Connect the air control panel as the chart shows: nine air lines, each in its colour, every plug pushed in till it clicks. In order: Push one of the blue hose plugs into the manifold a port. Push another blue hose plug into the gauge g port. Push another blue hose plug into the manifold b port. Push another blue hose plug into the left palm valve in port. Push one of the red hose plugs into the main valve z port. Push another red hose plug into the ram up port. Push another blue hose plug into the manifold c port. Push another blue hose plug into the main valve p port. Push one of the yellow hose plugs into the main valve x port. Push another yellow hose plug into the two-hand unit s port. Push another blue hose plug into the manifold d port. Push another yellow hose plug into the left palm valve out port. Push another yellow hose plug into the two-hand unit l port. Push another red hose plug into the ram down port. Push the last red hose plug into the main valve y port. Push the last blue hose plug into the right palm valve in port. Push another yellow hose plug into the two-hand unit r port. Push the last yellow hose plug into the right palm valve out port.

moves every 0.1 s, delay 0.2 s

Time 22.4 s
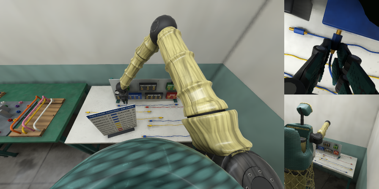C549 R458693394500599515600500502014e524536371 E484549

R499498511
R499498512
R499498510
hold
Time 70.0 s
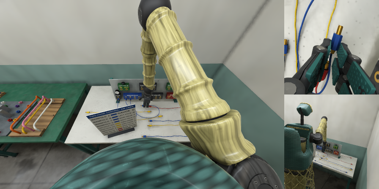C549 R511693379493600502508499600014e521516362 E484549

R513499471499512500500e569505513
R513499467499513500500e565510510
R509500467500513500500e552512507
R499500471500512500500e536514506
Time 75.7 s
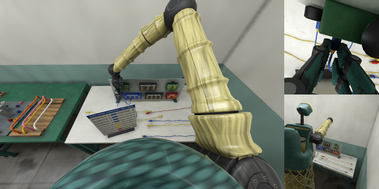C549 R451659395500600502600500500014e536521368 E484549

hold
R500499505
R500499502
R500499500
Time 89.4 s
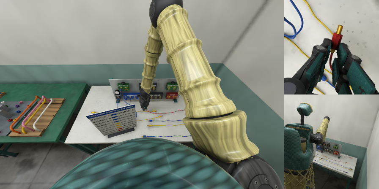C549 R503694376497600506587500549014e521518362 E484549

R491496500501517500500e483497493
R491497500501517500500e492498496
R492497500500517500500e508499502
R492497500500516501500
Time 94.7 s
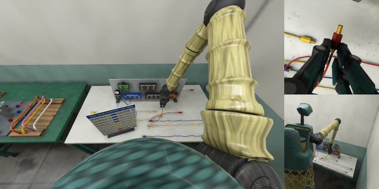C549 R548693385500600505600500502014e574519365 E484549

R499499516499500501500
R500499513
R499499510
R498499508
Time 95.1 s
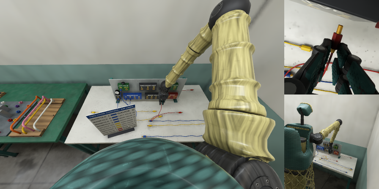C549 R547692391500600503600500502014e583523365 E484549

R498499507
R500500506
R501500506e499501500
hold
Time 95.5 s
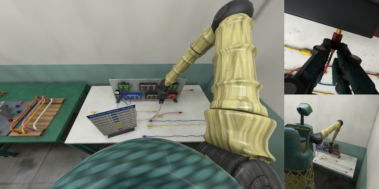C549 R547692395500600503600500502014e587525365 E484549

hold
hold
hold
R500500503
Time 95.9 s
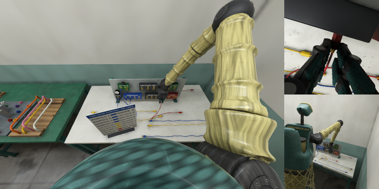C549 R547692395500600503600500502014e586524365 E484549

R500500506
R500500508
R500500509
R500500510
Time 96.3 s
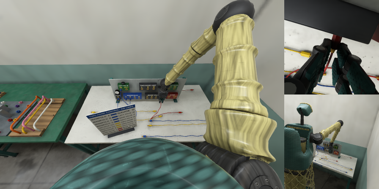C549 R547692396500600502600500502014e588525365 E484549

R500500512
hold
hold
R500500505
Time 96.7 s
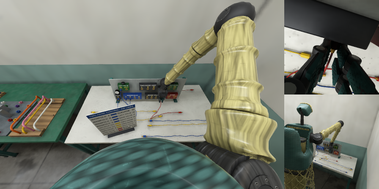C549 R547692398500600502600500502014e589526365 E484549

R500500502
R500500500
R501499498
hold
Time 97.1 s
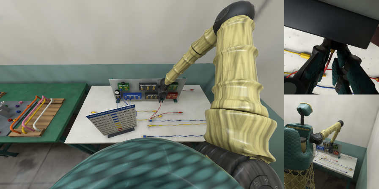C549 R547692397500600503600500502014e588525365 E484549

R500499498
R500499498
hold
R501499498500501499516
hold
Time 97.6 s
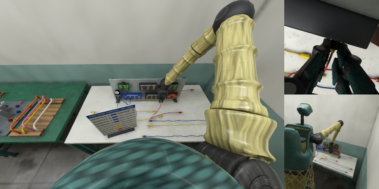C549 R547692397499600503600501502014e587525365 E484549

hold
R499499499500500500500
R499499499
R500492495
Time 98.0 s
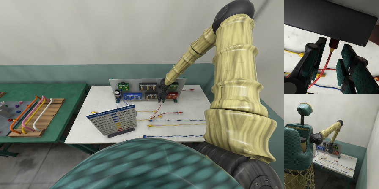C549 R547692397500600503600500501030e587525365 E484549

R504485489e503484492
R516485484e509483489
R528492480e516487488
R537502482e520495490
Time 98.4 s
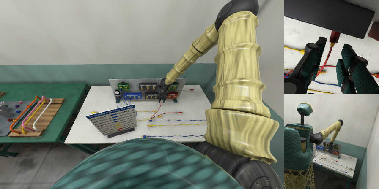C549 R549688393500600503600500501030e589519361 E484549

R540509484e519501493
R533510487499502500500e513502496
R525508490500505500500e504502499
R516505494500510499500
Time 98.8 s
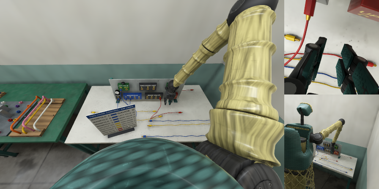C549 R565689386500600503600500501030e596518358 E484549

R510502496500515499500
R509502497501517499500
R510503496501518500500
R509503496500518500500e486498504
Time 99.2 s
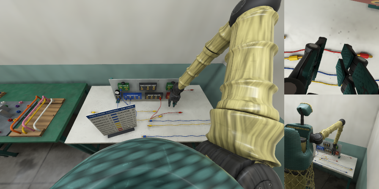C549 R572691383500600503599500483030e593518359 E484549

R509503496500518500500e482499505
R509503497501518499500e479499506
R509502497501518499500e479499506
R509502496500518500500e476500507
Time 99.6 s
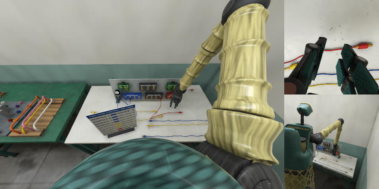C549 R576693382501600504590500456030e586517361 E484549

R509503496500518500500e476502507
R509504497500518499500e480503506
R510503497500518499500
R510503496501518499500
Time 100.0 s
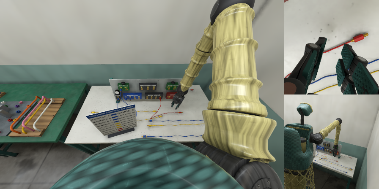C549 R581694380503600503574500433030e576518364 E484549

R509504496501518500500
R508504496500518500500
R509504496500518499500
R509504497500518499500
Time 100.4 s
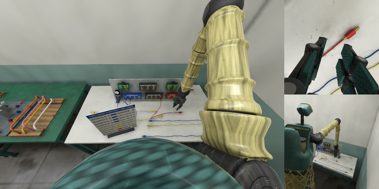C549 R585696379504600503552500415030e576519365 E484549

R509504497500518499500
R509505496500518500500
R508505497501517500500
R506505497501514499500
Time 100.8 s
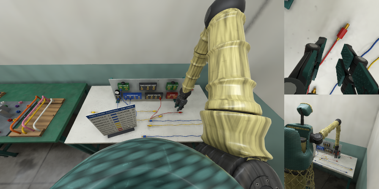C549 R589698377506600501527500404030e578522366 E484549

R503505498500511499500
R501505499500507500500
R501505499500504500500
R501504499
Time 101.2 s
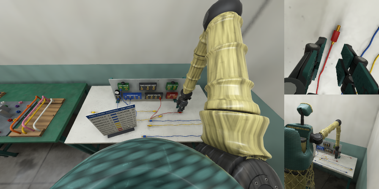C549 R592701376507600501507500400030e578524367 E484549

hold
hold
hold
hold
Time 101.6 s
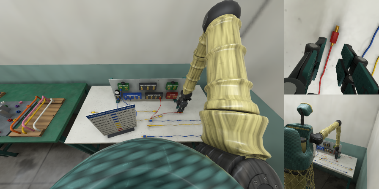C549 R592702376507600500504500400030e577525367 E484549

hold
R500507500
R500514499
R500519499
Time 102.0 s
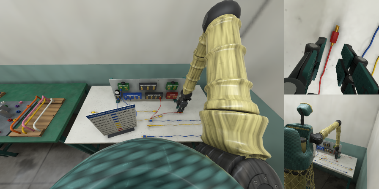C549 R592703377507600500504500400030e577527368 E484549

R499521500500501500500
R499519500
R500515500
R500510499
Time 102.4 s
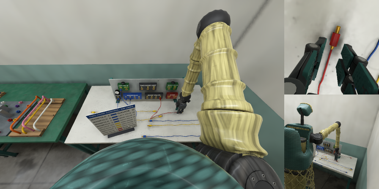C549 R592711376507600500503500400030e574535372 E484549

R499506499
hold
hold
hold
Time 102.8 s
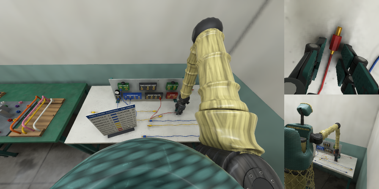C549 R592716376507600500503500400030e573539374 E484549

R500500500500500500470
hold
hold
hold
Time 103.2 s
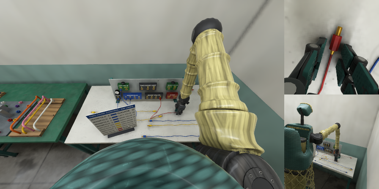C549 R592716376507600500503500400014e573539374 E484549

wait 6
R499499499
hold
hold
R499489500
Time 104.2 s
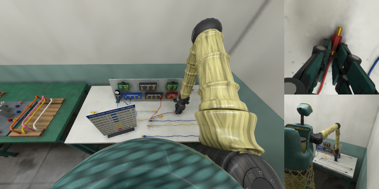C549 R592716376507600500503500400014e572539374 E484549

R498479500500499500500
R497477499500496500500
R497479499500492500500
R497481501500488500500
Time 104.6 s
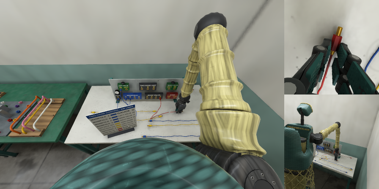C549 R591709376507600500506500400014e573532371 E484549

R496483501500484500500
R496484501500482500500
R495484500500482500500
R495483501500482500500
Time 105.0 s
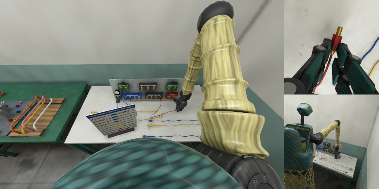C549 R590701376506600502529500404014e571524368 E484549

R495483501499482499500e504484491
R494484501499482499500e506484491
R494485501500482500500
R493484501500483500500
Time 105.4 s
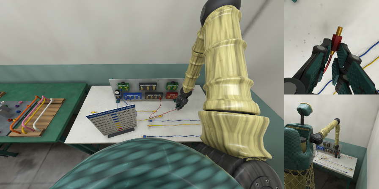C549 R587694377506600503554500416014e571517365 E484549

R492484501500483500500
R491485501500482500500
R490487501500482500500
R488488502500482500500
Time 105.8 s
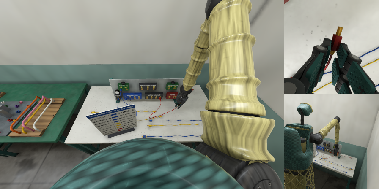C549 R584687378505600505575500434014e571511361 E484549

R486490503500482500500
R485494503499482500500
R484498502499482500500e536500492
R486503503500482501500e525506496
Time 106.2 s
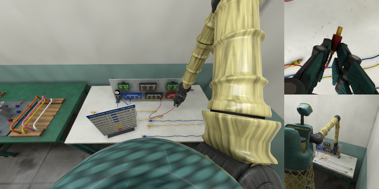C549 R579683379504600506591499458014e580507357 E484549

R485508504500482501500e531513498
R488511504500483501500e531516500
R494512503500484500500e514515505
R497513503501486500500
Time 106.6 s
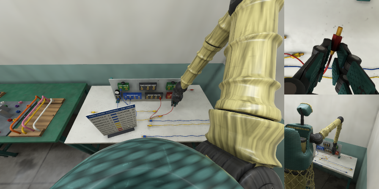C549 R573686380501600506599500484014e591511356 E484549

R497512504501489500500
R498511502500494500500e500511506
R499509502500498500500e504510504
R500505501e505507502
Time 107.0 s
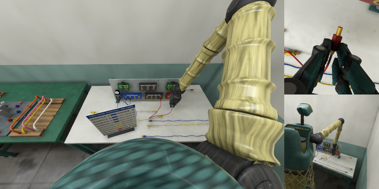C549 R571691382500600507600500501014e591517359 E484549

R500501500e503502500
Re501500500
hold
hold
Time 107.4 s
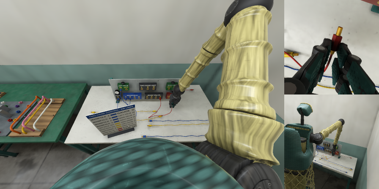C549 R571693382500600507600500501014e592518360 E484549

R497500507e501502500
R495499514e505504500
R495499516e505504500
R495498516500499500500e509505499
